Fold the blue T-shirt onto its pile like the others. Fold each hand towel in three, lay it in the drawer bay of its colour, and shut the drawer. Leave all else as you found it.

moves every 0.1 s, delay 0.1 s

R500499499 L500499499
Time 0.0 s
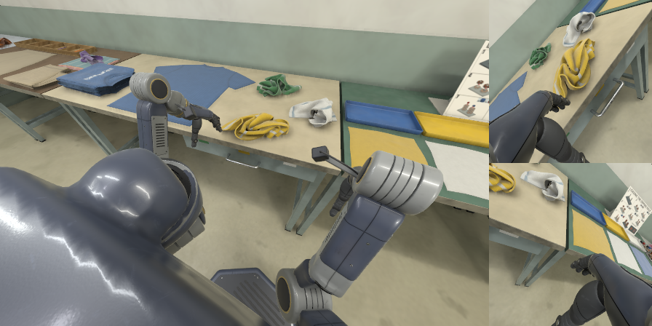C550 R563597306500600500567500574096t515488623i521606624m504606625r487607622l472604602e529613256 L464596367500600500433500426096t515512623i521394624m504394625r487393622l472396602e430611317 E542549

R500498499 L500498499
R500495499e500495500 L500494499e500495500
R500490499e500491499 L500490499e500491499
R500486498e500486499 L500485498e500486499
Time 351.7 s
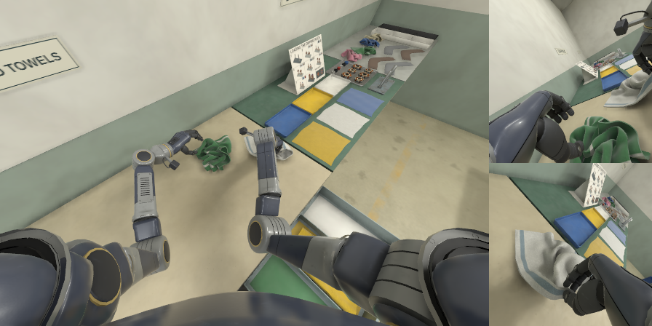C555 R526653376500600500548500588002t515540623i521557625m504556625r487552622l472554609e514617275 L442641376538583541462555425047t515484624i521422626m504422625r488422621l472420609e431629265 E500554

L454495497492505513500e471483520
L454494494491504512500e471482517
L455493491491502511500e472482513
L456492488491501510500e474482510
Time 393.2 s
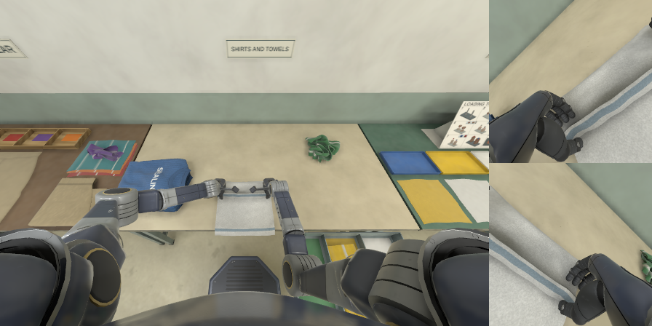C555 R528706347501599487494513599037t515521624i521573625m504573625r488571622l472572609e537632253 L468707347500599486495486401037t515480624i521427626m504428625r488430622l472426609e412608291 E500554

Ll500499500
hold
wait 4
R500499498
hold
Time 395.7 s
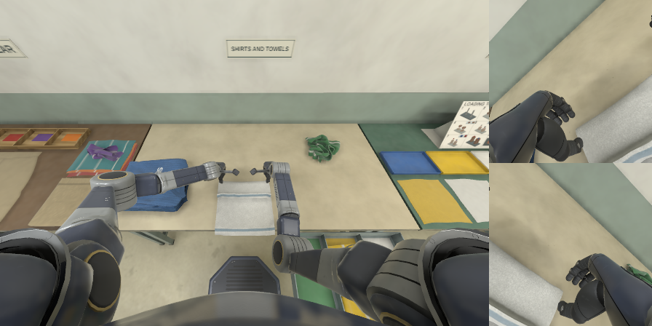C555 R528691364501600493494507600038t515520625i521573625m504573625r488574622l473576609e531628265 L468692363499600493496493400037t515479624i521427626m504427625r487427622l472424609e412600299 E500554

L500499499
Re496502502 Le499502501
Re496506502 Le497504501
Re498510501 Le496505502
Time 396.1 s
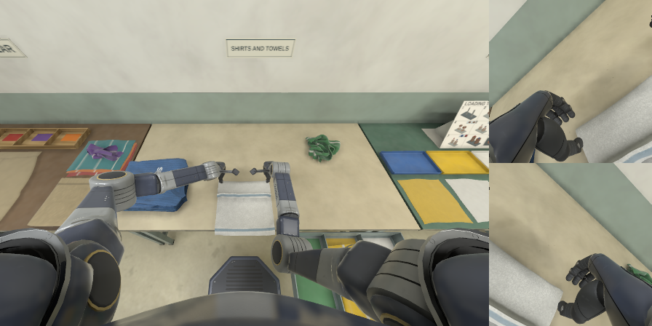C555 R528690364500600493494507600038t515520625i521573625m504573625r488574622l473576609e530628264 L468691363499600493495493400037t515479624i521427626m504427625r487427622l472424609e412599298 E500554

R501498499e499512501 L500498499e496506502
Re499514502 Le495507502
Re498516502 Le495508502
Re498517502 Le494509502
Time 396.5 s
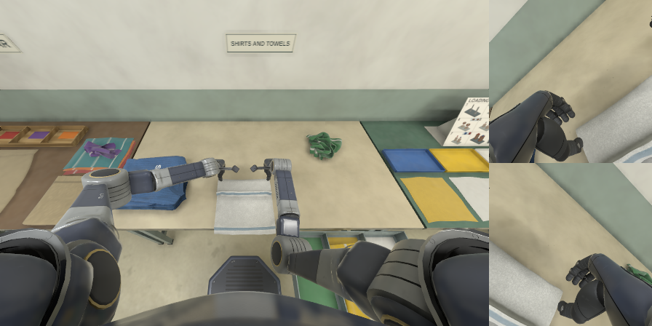C555 R528684364501600493494507600038t515520625i521573625m504573625r488574622l473576609e530627264 L468684363499600493496493400037t515479624i521427626m504427625r487427622l472424609e409596299 E500554

Re497518503 Le494509503
Re497518503 Le494510503
Re497518504 Le495510502
Re497517504 Le495510502
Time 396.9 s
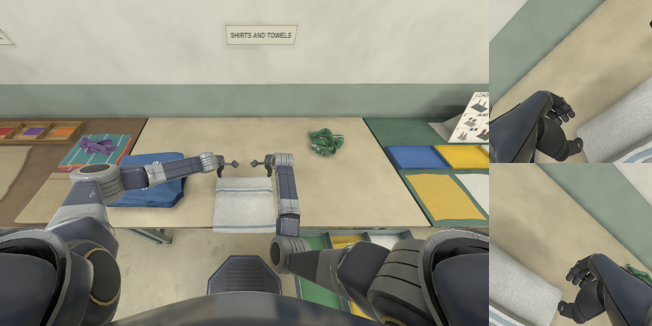C555 R528675364500600493494507600038t515520625i521573625m504573625r488574622l473576609e529627264 L468676363499600493496493400037t515479624i521427626m504427625r487427622l472424609e406591300 E500554

Re497517505 Le495509503
Re496517506 Le496509503
Re496517506 Le496510502
Re496516506 Le496510502
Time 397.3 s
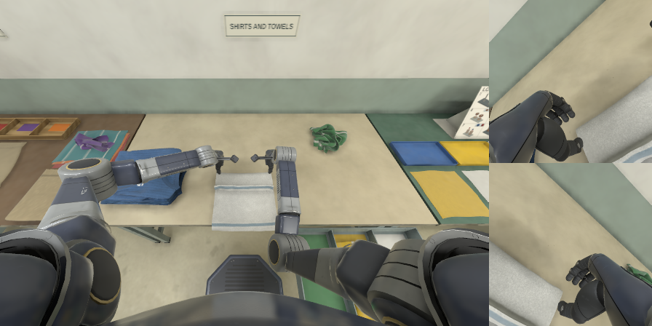C555 R528666364500600493494507600038t515520625i521573625m504573625r488574622l473576609e528626265 L468667363499600493496493400037t515479624i521427626m504427625r487427622l472424609e404587300 E500554

R501500499e496514506 L500500499e497508502
Re497511505 Le498506502
R500500499e497508505 Le499505502
Re498506504 L501500499e500505501
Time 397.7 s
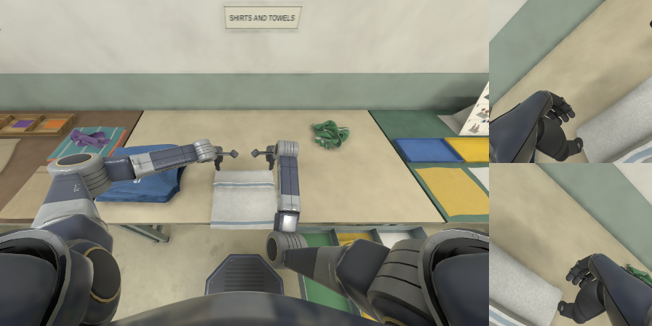C555 R528659364501600493494507600038t515520625i521573625m504573625r488574622l473576609e526626267 L468660363499600493496493400037t515479624i521427626m504427625r487427622l472424609e402583301 E500554

Le500504501
hold
hold
hold
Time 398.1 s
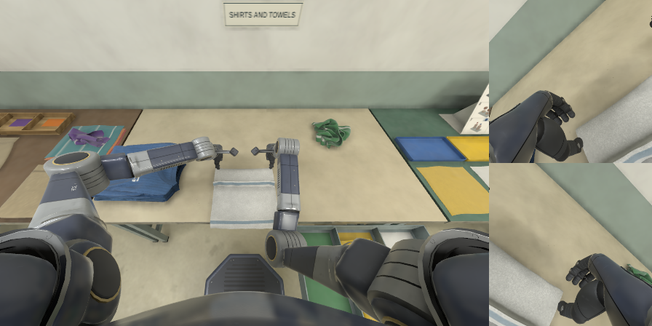C555 R528657364501600493494507600038t515520625i521573625m504573625r488574622l473576609e526626268 L468658363499600493496493400037t515479624i521427626m504427625r487427622l472424609e402583301 E500554

hold
R500505498t500499499i500501500m500501500r500501500l500501500 L501505500t500501500i500499500m500499500r500499500l500499500
R500511498 L501511501
R500517498i500501500 L501516500r500499500
R499521498 L501520500501500500500
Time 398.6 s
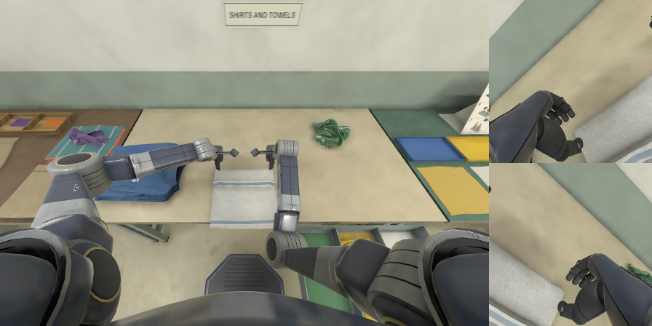C555 R528660364501600493494507600039t515520624i521573625m504574625r487574622l473577609e526626267 L468660364499600493496493400039t515480624i521426626m504426625r487426622l472424609e402584301 E500554

R500522499 L501522500e507511500
R501521500 L501522499e507509500
R501517500 L501518499
R501512499 L501512499
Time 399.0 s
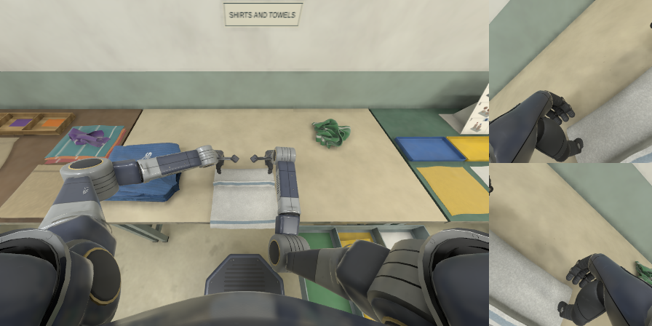C555 R528669364501600492494508600040t515519624i521574625m504574625r487575622l473577609e528627265 L469670364499600493495493400039t515480624i521426626m504426625r487426622l472424609e405589301 E500554

L500505499
R501501499
hold
hold
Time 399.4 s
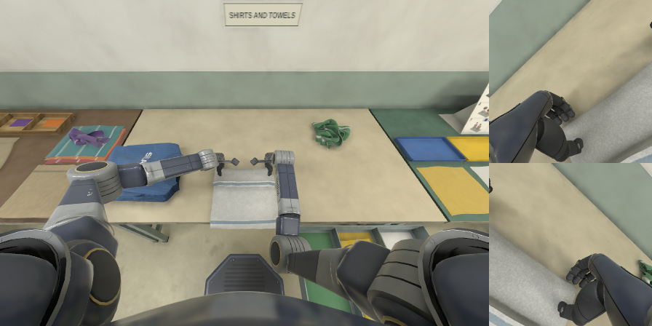C555 R528673364500600493494507600040t515519624i521574626m504574625r487575622l473577609e529628265 L469673364499600493495493400039t515480624i521426626m504426625r487426622l472424609e406591300 E500554

R499502503501499500500 L500502501500501500500
R499505506 L500504502
R500504505 L500503501
R500501501
hold
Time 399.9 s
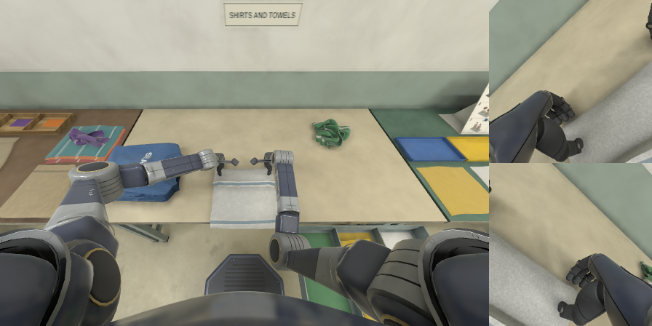C555 R528675366501600493493507600040t515519624i521574626m504574625r487575622l473577609e528627266 L468675365499600493495493400039t515480624i521426626m504426625r487426622l472424609e406591300 E500554

Rt500501501
L500499499
hold
R500501499 L500501499
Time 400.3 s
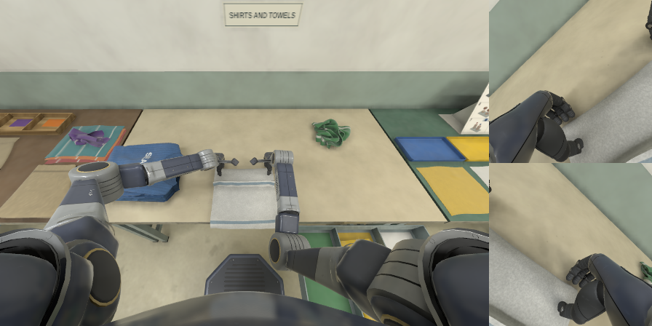C555 R528675366501600493493507600040t515520625i521574626m504574625r487575622l473577609e528627266 L468675365499600493495493400039t515480624i521426626m504426625r487426622l472424609e406591300 E500554

R500502499 L500502499
R501502499t500500499 L501502499
R501502499 L501502499
R501502499 L500502499
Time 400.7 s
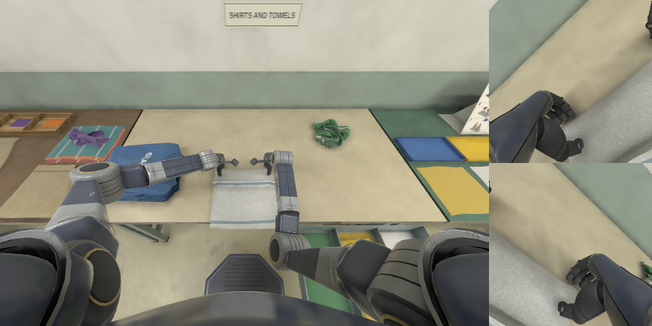C555 R528675366501600493493507600040t515520624i521574625m504574625r487575622l473577609e528627266 L468675365499600493495493400039t515480624i521426626m504426625r487426622l472424609e407592300 E500554

R500502499
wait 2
R501501499
Rt501500501
Rt501503501i500495500m500496500r500496500l500495500 Lt500496500i500505500m500504500r500505500l500504500
R501501497t500510500m500490500r500495500 L500501498t500495500i500506500m500505500l500505500
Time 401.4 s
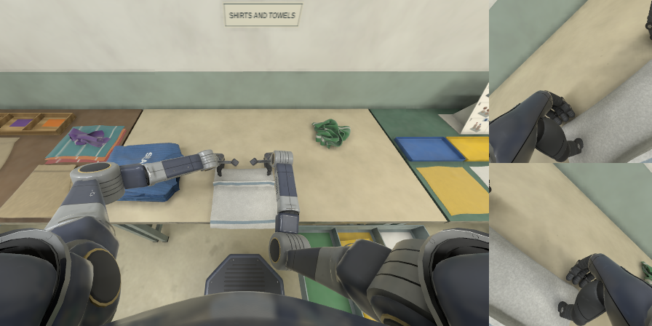C555 R528676366501600493493507600040t515519624i521574625m504574625r487575622l473577609e528627267 L468676365499600493495493400039t515480624i521426626m504426625r487426622l472424609e407592300 E500554

R501501496t500505500i500494500m500495500r500495500l500495500 L500501496i500506500m500505500r500505500l500505500
R501501496t500505500i500494500m500495500r500495500l500495500 L500501496t500495500i500506500m500505500r500505500l500505500
R500502496t500505500m500497500r500495500l500495500 L500502496t500496500m500505500r500505500l500505500
Rt500505500 Lt500496500
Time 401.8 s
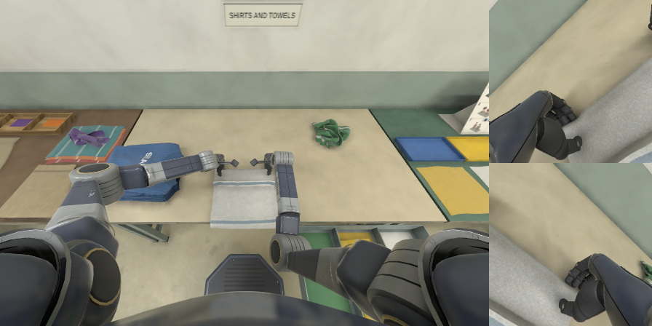C555 R528675365501600493493507600026t515525625i521566626m504566625r488568622l473569609e529628266 L468676364499600493495493400028t515476624i521434626m504433625r487433622l472431609e406592300 E500554

R501502498t501505499i500497499r500493500l500493500 Lt500495500
Rt502512497i500493498m500497499r500493500l500493500 Lt501496499i500504499r500506500l500506500
Rt502517495i500490497m500495498 Lt501489497i500508498m500503499r500507500l500507500
Rt501513497i500493499m500496499 Lt502483495i500511497m500505498
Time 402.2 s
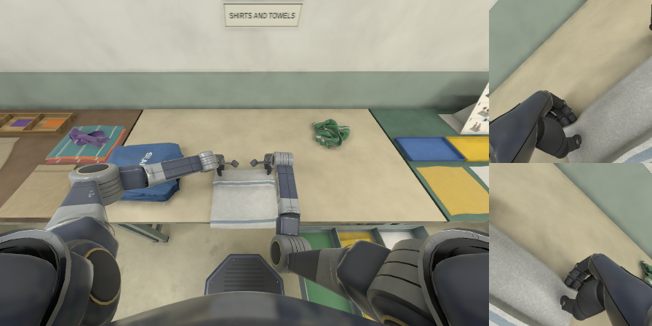C555 R528675365501600493493507600014t515532623i521560624m504563625r487560622l472561609e529628265 L468676364499600493494493400021t515473624i521438625m504436625r487439622l472436609e406592300 E500554

Rt501506499i500497500r500498500l500499500 Lt501486496i500507498m500504499
Rt500501500i500499500r500498500l500498500 Lt501492498r500501500l501502500
Rt500500501r500497500l500497500 Lt500497500i500502500r500501500
R501501498t500505499i500496499m500498500 L499501498t501491498i499506499m500503500r500502500l500502500
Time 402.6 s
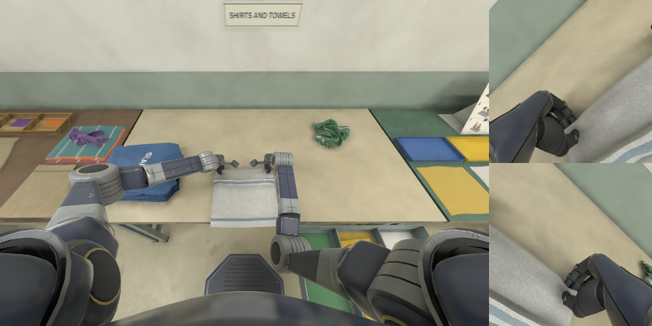C555 R528675365500600493493507600007t516537622i521558624m504560624r487557622l472559609e529628265 L468676364499600493494493400009t516465622i521443624m504440624r487443622l472441609e406592300 E500554

R501502496t501511496i499492498m500496499 L499502497t501488497i499507498m500503499
R501502495t501512495m500496499r500498500l500499500 L499502496t501488496i499509497m500504499r500503500l500502500
R501502495i499491497m500496499l500498500 L499502495t501487496m500504499l500502500
R501502496t501511496r500498500 L499502495l500502500
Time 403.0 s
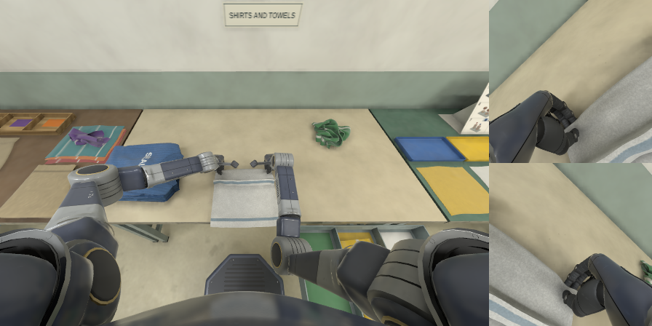C555 R528676364500600494493506600004t516539622i521557625m504558624r487555622l472557609e529628264 L468676363500600494495494400006t515463622i521443625m504442624r487445622l472443609e406593299 E500554

R501502497 Li500510497m500504499r500502500l500502500
Rt501512496i500491497m501496499 Lt502487496i500511497
R501503498 L500503498m501504499r500502500l500502500
Rr500499500l500499500 Li499511496
Ri500490497 Lt502486495i499512496m500505498r500502500l500502500
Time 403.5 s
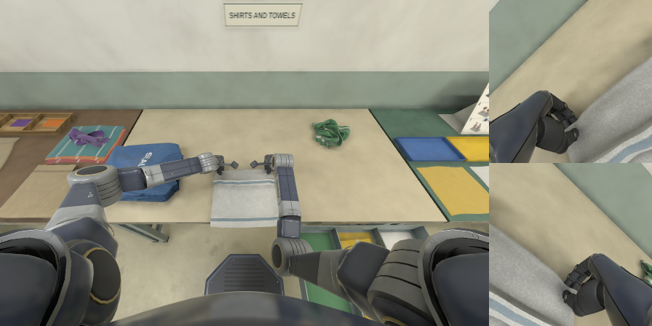C555 R528676364500600494493506600003t516539622i521557625m504558625r487553622l472555609e530629264 L468676363499600494495494400004t515462623i521443625m504443625r487448622l472446609e405593299 E500554

Rt501512496
Ri499490497
Rm500495499r500499500l500499500 Lt502485495
R501502496t501513495 L500503496r500501499
R501502493t501514495i499490496m500495498r500498499 L500502493i499512496m501505499l500501500
R501502491l500499500 L499501490r500501500
R501501490 L499501489t502484494r500501500
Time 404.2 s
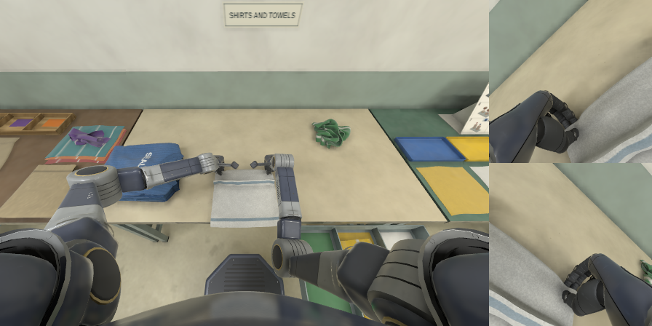C555 R528675362500600494493506600003t516539623i521556625m504557625r487552622l472554609e530629262 L468675362499600494495494400004t515462623i522444626m504444625r487450621l472448609e405593298 E500554

R501501492i500489496r500499500 L500502492i498513496m500505498r500502500l501501500
hold
Rm500495498 Lt502483494m500505498l500501500
Li499513495m500506498r500501500l500501500
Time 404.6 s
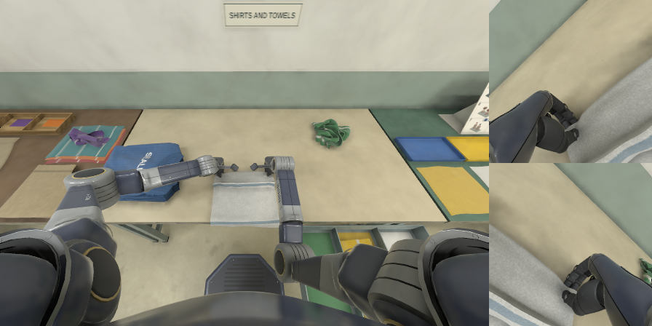C555 R528675360501600494493506600003t516539623i522556625m504557625r487551622l472553609e531630260 L468675359499600494495494400003t514463623i521445626m504445625r487451622l473449609e404594297 E500554

hold
Lt503482494i499513495r500501500l500501500
Li499513495
Rt501515495 Lr500501500
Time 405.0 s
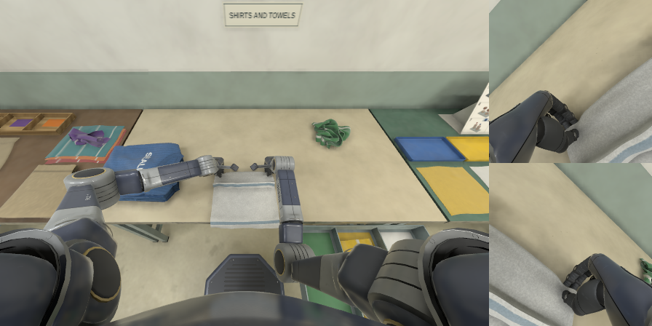C555 R528675360500600494493506600002t516539623i522555625m504557625r487551622l472553609e531630260 L468675359499600494495494400003t514463624i521445626m503446626r487452622l472450609e404594297 E500554

Lt503481493i499514495m501506497l500501500
hold
Rr500499500l500499500
Rt501515494
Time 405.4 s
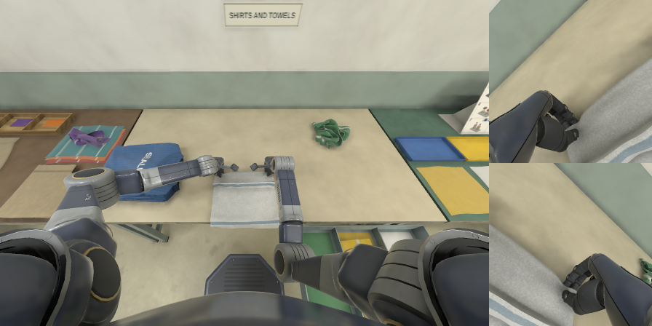C555 R528675360500600494493506600002t516539623i522556625m504557625r487551622l472553609e531630260 L468675359499600494495494400002t514463624i521445626m504446626r487452622l472451609e404594297 E500554

hold
hold
hold
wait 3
R501495497 L500496497500500500500
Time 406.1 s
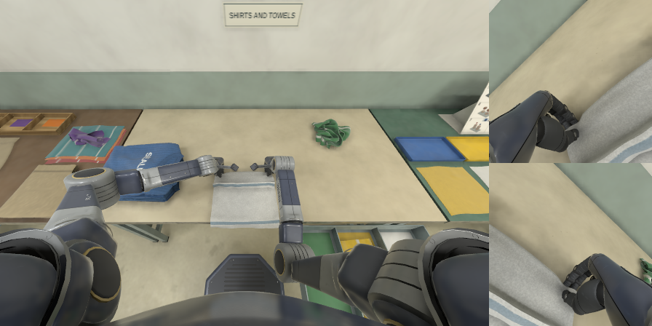C555 R528675360500600494493506600002t516539623i522556625m504557625r487551622l472552609e531630260 L468675359499600494495494400002t514463624i521446626m504446626r487452622l472451609e404594297 E500554

R501488496501500500500 L500489496501500500500
R501480495502501500500 L500481496502500500500
R501474492502501500500 L500475495503500500500e492490500
R501473488503500500500 L500473491503500500500e491489499
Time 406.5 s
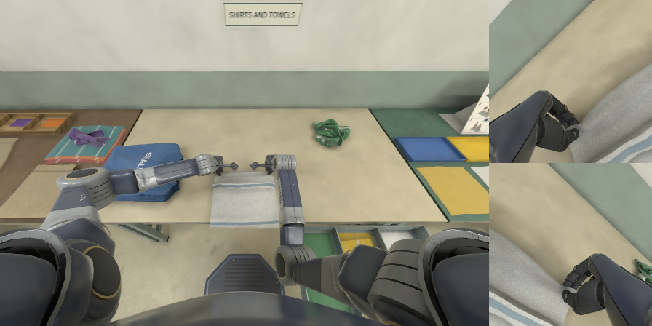C555 R528669358500600495494505600002t516540623i522556625m504557625r487550622l472552609e532630259 L468669358500600496495496400001t514462624i521446626m504446625r487452622l472451609e402592296 E500554

R500475485 L500474487502500500500e490491497
R501476483502500501500 L501476484502500500500e490493495
R502478482502500501500 L501478481502500500500e491494494
R501479482502500500500 L500479480502500500500e491494494
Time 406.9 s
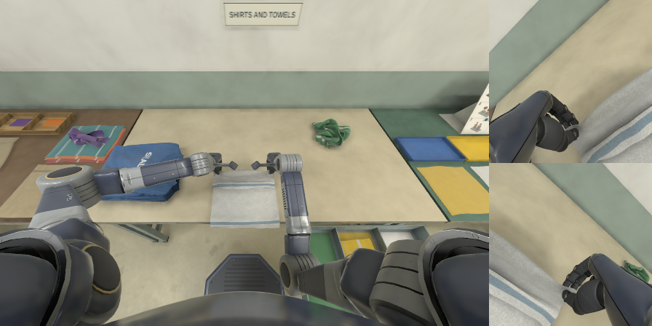C555 R528657352500600499494501600002t516540623i522556625m504557625r487550622l472552609e535632254 L468658352500600500495500400001t514462624i521446626m504446625r487452622l472451609e397588294 E500554

R500480481502500500500 L500480479502500500500e491495494
R501481480502500500500 L501480478502500500500e492496494
R500481479502500500500 L502480478502500500500e493496494
R500482478502500500500 L501482478502500500500e494497494
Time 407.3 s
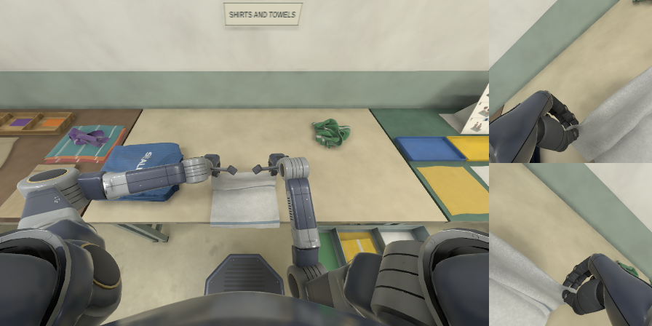C555 R528648344500600503494497600002t516540623i522556625m504557625r487550622l472552609e540633249 L468649343500600503495503400001t514462624i521446626m504446625r487452622l472451609e393586291 E500554

R501483478502500500500 L501484479502500500500e495497494
R502486481502500501500 L500487482502500500500e496498495
R502490486 L500491486
R501496492 L499496492
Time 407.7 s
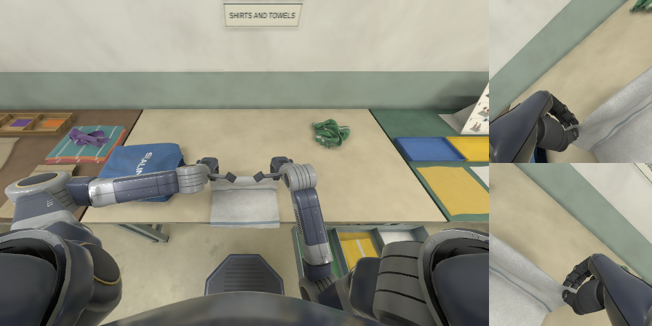C555 R528642336499600507494493600002t516540623i522556625m504557625r487550622l472552609e547633243 L468643336500600507495507400001t514462624i521446626m504446625r487452622l472451609e390585289 E500554

R500499498
hold
hold
hold
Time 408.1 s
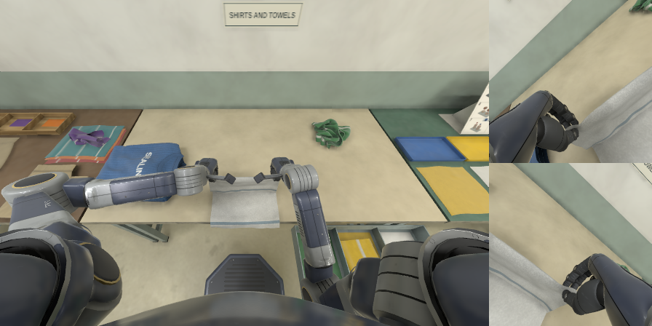C555 R528642335499600506494494600002t516540623i522556625m504557625r487550622l472552609e548634242 L468642334500600506495506400001t514462624i521446626m504446625r487452622l472451609e389585288 E500554

hold
hold
hold
hold
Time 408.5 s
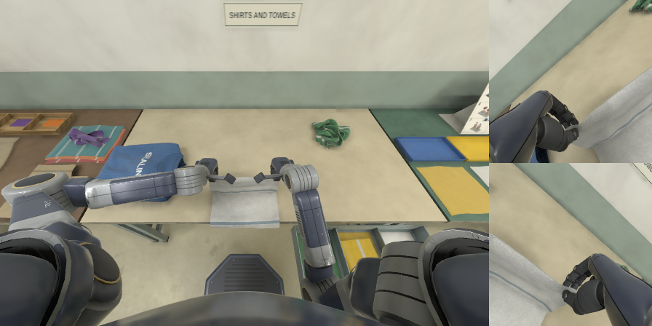C555 R528642335499600506494494600002t516540623i522556625m504557625r487550622l472552609e548634243 L468642334500600506495506400001t514462624i521446626m504446625r487452622l472451609e389585288 E500554

hold
hold
hold
hold
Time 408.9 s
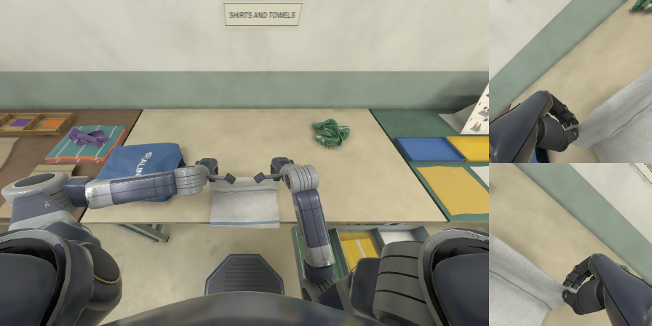C555 R528642335499600506494494600002t516540623i522556625m504557625r487550622l472552609e548634242 L468642334500600506495506400001t514462624i521446626m504446625r487452622l472451609e389585288 E500554

hold
hold
hold
hold
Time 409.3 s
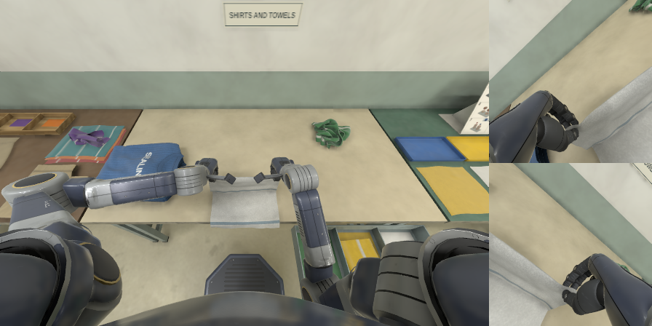C555 R528642335499600506494494600002t516540623i522556625m504557625r487550622l472552609e548634242 L468642334500600506495506400001t514462624i521446626m504446625r487452622l472451609e389585288 E500554

hold
hold
Le502519489
Le504536479
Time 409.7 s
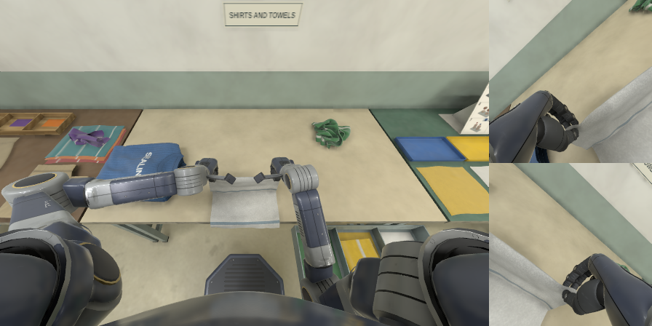C555 R528642335499600506494494600002t516540623i522556625m504557625r487550622l472552609e548634242 L468642334500600506495506400001t514462624i521446626m504446625r487452622l472451609e389585288 E500554

L500499499501500500500e508539475
R500499499501500500500 Le511538475
L501500499e515536475
Le518535475
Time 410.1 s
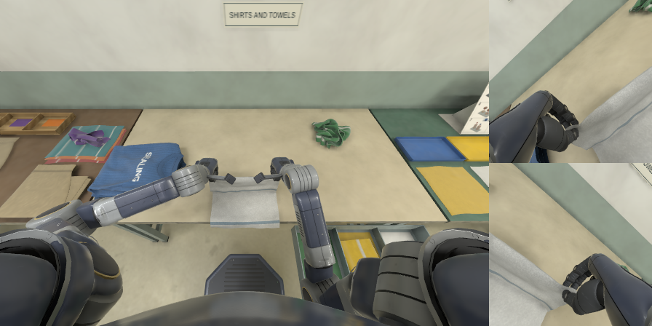C555 R528641335499600507494493600002t516540623i522556625m504557625r487550622l472552609e548634242 L468642334500600507495507400001t514462624i521446626m504446625r487452622l472451609e392601277 E500554

Le521533475
Le524531475
Le527529475
Le529526476
